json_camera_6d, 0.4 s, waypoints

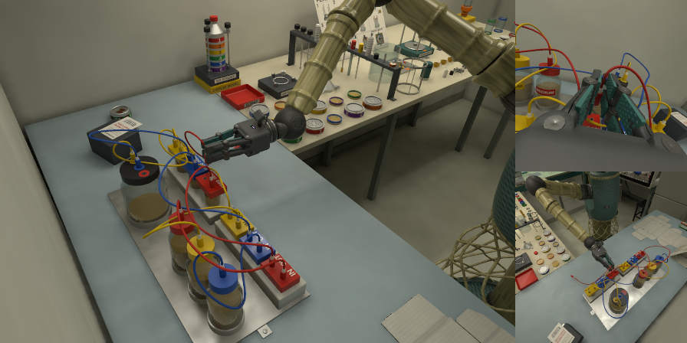R -114 -51 934, -86 32 -39, -50 -55 67, 11. Camera 737, 1 -78 -63
{"arm": {"position": [-0.114, -0.051, 0.934], "rotation": [-0.004, -0.771, -0.637, -0.505, -0.548, 0.667], "gripper": 0.011}}

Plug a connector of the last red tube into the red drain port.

{"arm": {"position": [-0.123, -0.040, 0.938], "rotation": [0.008, -0.771, -0.637, -0.522, -0.546, 0.655], "gripper": 0.000}}
